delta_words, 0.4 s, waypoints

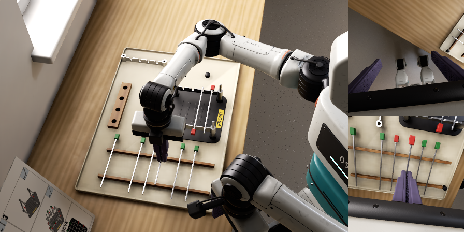R -78 1174 738, 0 100 0, 98 0 -19, 3. L 87 997 420, 0 100 0, -44 0 90, 128. Camera 1260, -3 80 60, 100 4 0

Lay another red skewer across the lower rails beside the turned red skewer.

R right 23 up 32 away 62 close 3 L right 0 tipaway 0
